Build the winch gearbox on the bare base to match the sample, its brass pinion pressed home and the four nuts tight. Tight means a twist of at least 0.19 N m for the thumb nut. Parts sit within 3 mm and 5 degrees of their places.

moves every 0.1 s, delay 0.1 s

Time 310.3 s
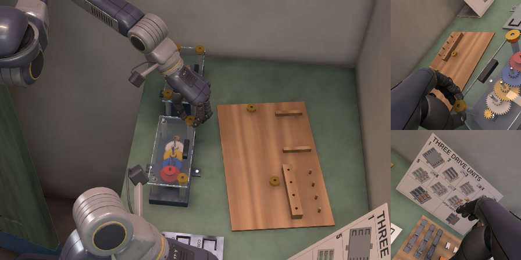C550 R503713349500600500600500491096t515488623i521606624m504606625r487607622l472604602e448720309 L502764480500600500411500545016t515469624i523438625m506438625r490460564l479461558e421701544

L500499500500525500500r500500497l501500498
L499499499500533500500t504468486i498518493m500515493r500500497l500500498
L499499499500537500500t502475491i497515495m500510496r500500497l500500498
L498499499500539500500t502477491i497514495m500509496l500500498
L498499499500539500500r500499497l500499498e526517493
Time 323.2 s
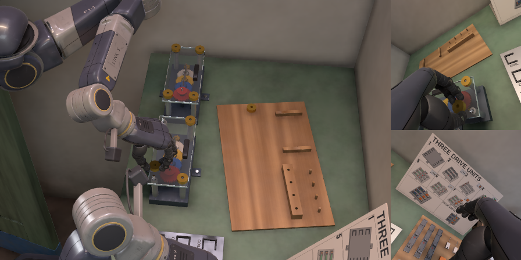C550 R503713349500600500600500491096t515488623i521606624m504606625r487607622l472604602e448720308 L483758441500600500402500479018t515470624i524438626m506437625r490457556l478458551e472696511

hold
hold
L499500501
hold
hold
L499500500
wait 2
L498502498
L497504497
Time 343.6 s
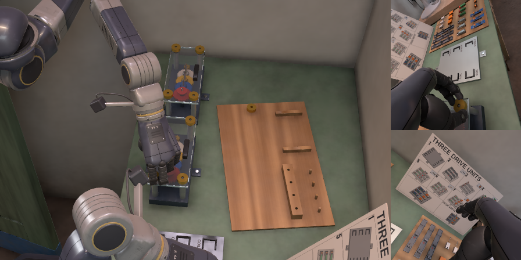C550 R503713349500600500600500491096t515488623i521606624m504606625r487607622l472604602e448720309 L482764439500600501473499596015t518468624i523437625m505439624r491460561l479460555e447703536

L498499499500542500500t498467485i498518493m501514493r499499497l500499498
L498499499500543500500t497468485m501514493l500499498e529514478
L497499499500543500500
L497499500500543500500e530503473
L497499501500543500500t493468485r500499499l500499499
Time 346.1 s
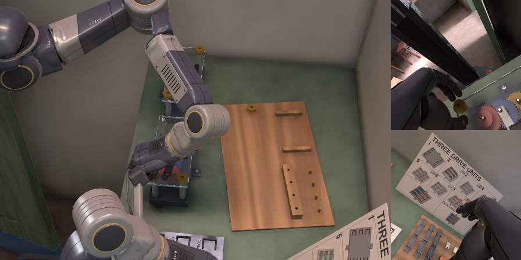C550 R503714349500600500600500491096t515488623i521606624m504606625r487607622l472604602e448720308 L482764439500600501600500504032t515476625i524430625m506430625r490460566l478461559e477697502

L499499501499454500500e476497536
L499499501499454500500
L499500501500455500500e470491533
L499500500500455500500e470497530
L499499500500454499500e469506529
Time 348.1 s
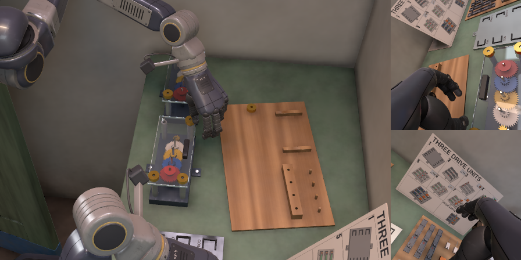C550 R503713349500600500600500491096t515488623i521606624m504606625r487607622l472604602e448720309 L510760472500600499441500581034t515478625i524429625m506429626r490460566l478461559e435699541

L533503539501484499500e506502498
L534503539501483499500e509503497
L533504539500483500500e511502496
L532506537500484499500e513503495
L530509535500483499500e512504495
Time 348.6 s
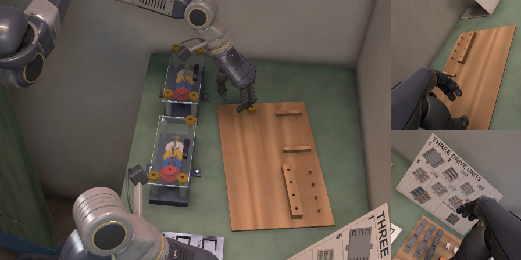C550 R503713349500600500600500491096t515488623i521606624m504606625r487607622l472604602e448720309 L529762495499600500419500559034t515478625i524429625m506429626r490460566l478461559e438700539

L523519528501486500500
L516528519501492499500
L509529510
L503522504
L500512501
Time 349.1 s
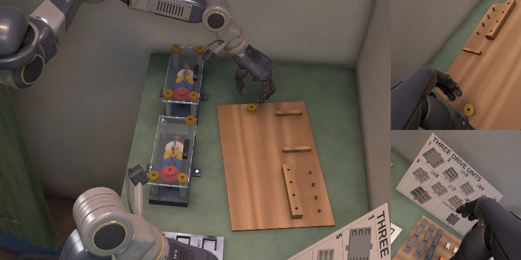C550 R503713349500600500600500491096t515488623i521606624m504606625r487607622l472604602e448720309 L541774508500600500409500541034t515478625i524429625m506429626r490460566l478461559e444707537

L499505500
Le502498499
hold
L499499499
hold
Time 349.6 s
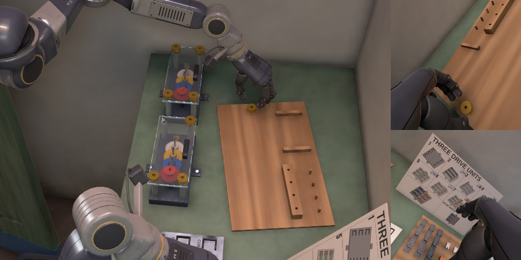C550 R503713349500600500600500491096t515488623i521606624m504606625r487607622l472604602e448720309 L542778509501600500409500541034t515478625i524429625m506429626r490460566l478461559e444709537

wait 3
L499499499
hold
hold
L499500499
L499505499
L499512498500500501500
L499513498
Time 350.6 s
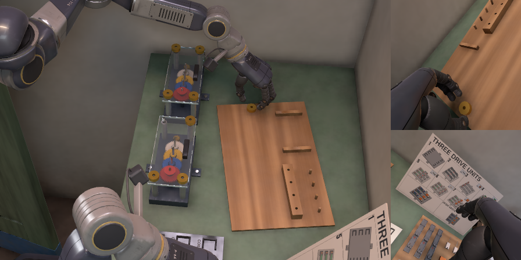C550 R503713349500600500600500491096t515488623i521606624m504606625r487607622l472604602e448720309 L542781508500600500409500541034t515478625i524429625m506429626r490460566l478461559e445711537

L499511499
hold
L499501499
hold
Lt500494500i500505500m500505500
hold
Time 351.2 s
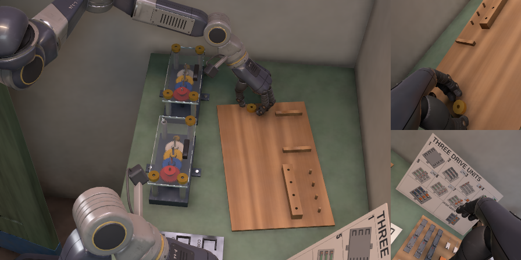C550 R503713349500600500600500491096t515488623i521606624m504606625r487607622l472604602e448720309 L542784508500600500409500541034t515478625i524429625m506429625r490460566l478461559e445712536

Lt500494500i500505500m500506500
Lt500494500i500505500m500506500
Lt500495500i500505500m500506500
Lt500500499i500505500m500501500
Lt500500499i500505500
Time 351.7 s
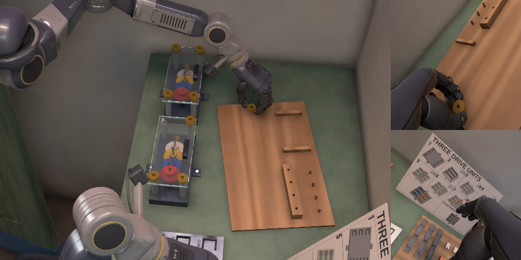C550 R503713349500600500600500491096t515488623i521606624m504606625r487607622l472604602e448720309 L542784508500600500409500541019t515471625i524437625m506436626r490460566l478461559e445712536

Lt500495499i500501500m500503499
Lt501490498i500501499m500505498r500500498l501500499
Lr500500497l501500497
Li499502499
Li499503499r500500497l500500497
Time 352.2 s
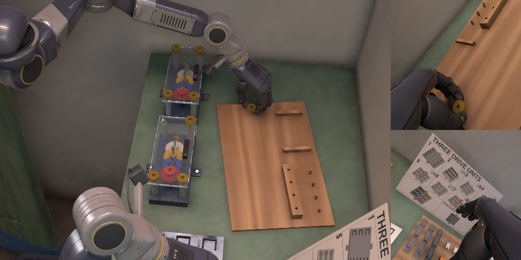C550 R503713349500600500600500491096t515488623i521606624m504606625r487607622l472604602e448720309 L542784508500600500409500541018t516470624i524438625m507437626r490460565l479461558e445712536

L499499500t500492498m499505498r500500497l500500498
Ll500500498
Lr500500497l500499498
Lr500499498
Le497513500
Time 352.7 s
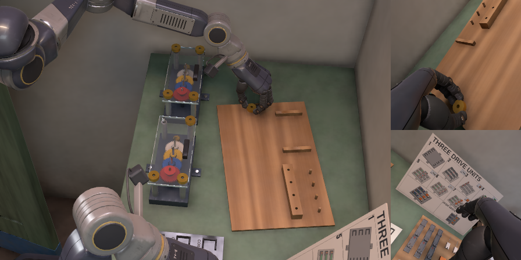C550 R503713349500600500600500491096t515488623i521606624m504606625r487607622l472604602e448720309 L542784508500600500409500541017t516470624i524438625m506437626r490460560l479460554e445713536

Le497525499
Lr500499499l500499499e495528498
Le497527496
Lt499491498i500504499m500506498r499499498e498525495
L499494500
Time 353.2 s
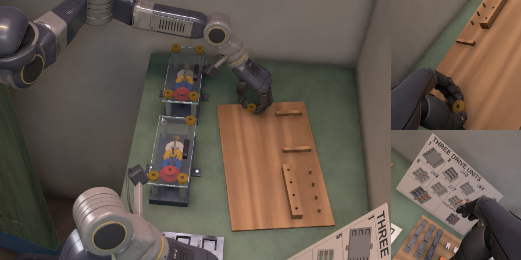C550 R503713349500600500600500491096t515488623i521606624m504606625r487607622l472604602e448720308 L542784508500600500409500541017t516470624i524438625m506437626r490458558l478459553e443726535

L499486499l500500499
L498474499i499503499
L495463498
L489466495500495500500t501490498r500499499
L483475492500489500500
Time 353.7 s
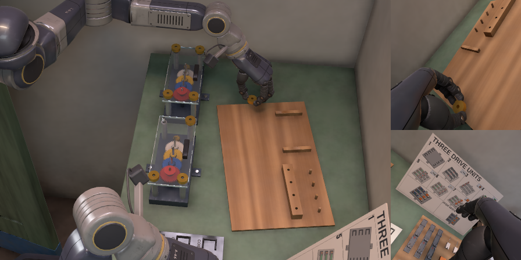C550 R503713349500600500600500491096t515488623i521606624m504606625r487607622l472604602e448720309 L541774508500600500409500541017t515470625i524439625m506437626r490458557l478459552e442723537

L477484490500485500500
L473488488500483500500t500490497i499504499l500500499
L471490487500482500500e482484508
L470491487499482500500e485482506
Re500500500 L470491487499482501500e489485504
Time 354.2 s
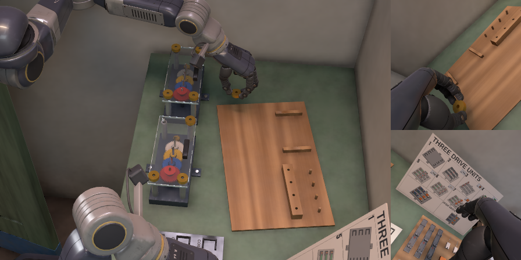C550 R503713349500600500600500491096t515488623i521606624m504606625r487607622l472604602e448720309 L529764502500600500401500514017t515469625i523438625m506437626r490457556l478459551e432714542

L470491487500481501500
L470490487500481500500
L470490487500482500500
L470490486500482501500
L470491487500482501500e508488497
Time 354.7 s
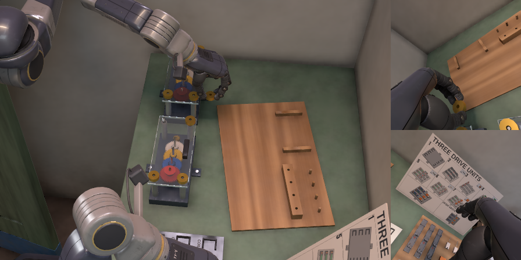C550 R503713349500600500600500491096t515488623i521606624m504606625r487607622l472604602e448720308 L512759495501600500402501480017t515469625i523439625m506437626r490457556l478459551e427708543

L471491487500482501500e511488497
L471491486499482501500e515488494
L470491486500481501500e519489494
L470491486500482501500e522492492
L473494487500483501500e524493491
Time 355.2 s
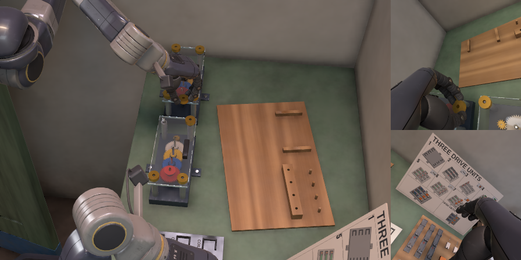C550 R503714349500600500600500491096t515488623i521606624m504606625r487607622l472604602e448720308 L496755488500600500415500447017t515469625i523439625m506437626r490457556l478459551e432702542

L476500489500484501500e523490491
L484506493500490501500e516486491
L492511496e508491495
L496510498e504499498
L498505500
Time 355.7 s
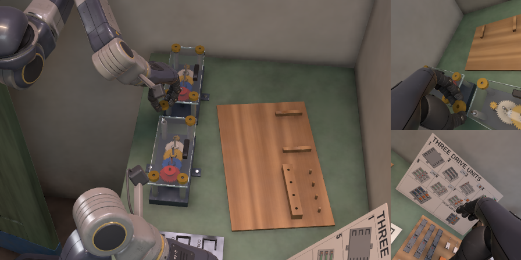C550 R503714349500600500600500491096t515488623i521606624m504606625r487607622l472604602e448720308 L486757483500600500429500430017t515469625i523439625m506437626r490457556l478459551e441697538

hold
hold
hold
L499502497
L500505495
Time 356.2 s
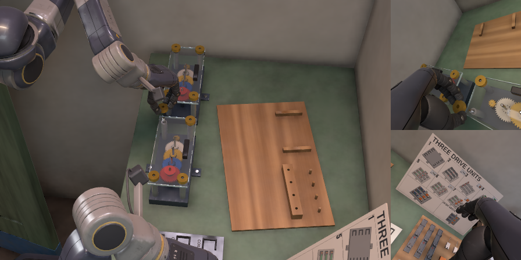C550 R503713349500600500600500491096t515488623i521606624m504606625r487607622l472604602e448720308 L486757483500600500429500430017t515469625i523439625m506437626r490457556l478459551e441697538

L500505495
L499505495
L499504497
L499504499
L499504500
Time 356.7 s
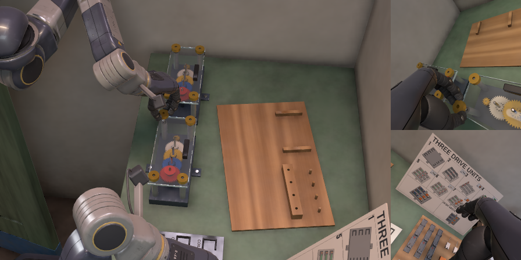C550 R503713349500600500600500491096t515488623i521606624m504606625r487607622l472604602e448720308 L486760481500600500429500430017t515469625i523439625m506437626r490457556l478459551e445699536

L499503500
L499502500t499491498m500507497r500500499
hold
hold
hold
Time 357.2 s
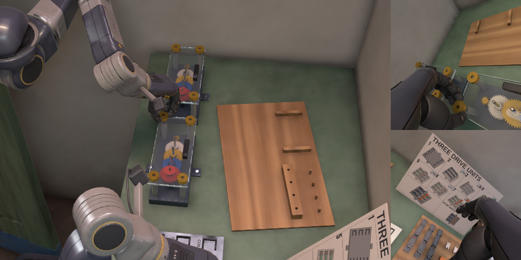C550 R503713349500600500600500491096t515488623i521606624m504606625r487607622l472604602e448720308 L486762481500600500429500430017t514470625i523439625m506437625r490457556l478459551e445700536

L499501500
L499503500500503500500
L499503499500522500500e474495512
L498501500499541500500
L498499500499547500500e430493521
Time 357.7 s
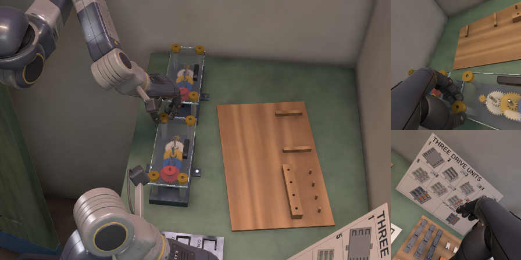C550 R503714349500600500600500491096t515488623i521606624m504606625r487607622l472604602e448720308 L486763481499600500410499456017t514470625i523439625m506437625r490457556l478459551e432699541

L498499500500547500500
L499500500500542499500e448486504
L499499500499534499500e464478498
L499499500499530500500
L500499500499526500500t500493498i500502499m500504498e487497499
